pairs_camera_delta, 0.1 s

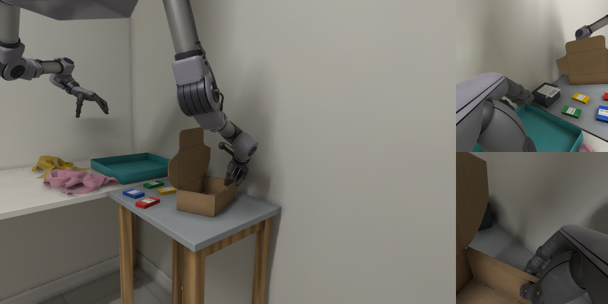R -4 119 1116, -43 86 29, 30 -16 94, 5, tips 15 36 124, 21 56 125, 5 56 125, -11 55 121, -29 53 110. L -622 -178 1248, 24 97 -10, -95 22 -22, 96, tips 15 12 123, 26 -105 124, 5 -106 125, -16 -106 122, -40 -102 103. Base. Camera 391, 4 -98 -19

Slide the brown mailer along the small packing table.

R: position x=+10 y=+3 z=-13 rotation rx=-0.3 ry=+8.9 rz=+1.4 grip=-5 thumb thumb_x=+2 thumb_y=+20 thumb_z=-7 index index_x=-1 index_y=-11 index_z=-4 middle middle_x=+0 middle_y=-4 middle_z=-2 ring ring_x=+0 ring_y=-2 ring_z=-1 little little_x=-1 little_y=-2 little_z=-1 | L: position x=+0 y=+0 z=+0 thumb thumb_x=+0 thumb_y=+0 thumb_z=+0 index index_x=+0 index_y=+0 index_z=+0 middle middle_x=+0 middle_y=+0 middle_z=+0
